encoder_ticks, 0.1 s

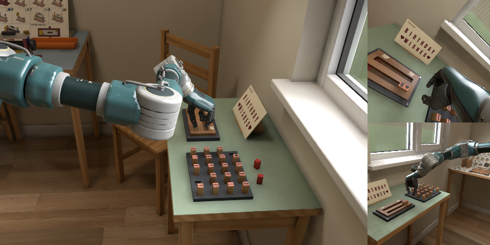R joints 72 52 -86 96 40 -80 92, 609 -267 80, 2 0 -100, 76 -65 1, 11, tips 15 29 124, 15 65 126, 6 43 73, -10 40 66, -21 40 59. Torso joints 672. Base. Camera -125 -894 687, 61 59 -53, 71 -71 3
2873,2635,1074,3145,2502,1134,3093,11,15,29,124,15,65,126,6,43,73,-10,40,66,-21,40,59,672,0,0,2048

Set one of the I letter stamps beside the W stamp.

2872,2725,1059,3201,2508,1170,3082,11,15,29,124,15,65,126,6,43,74,-10,40,65,-21,39,60,669,0,0,2048
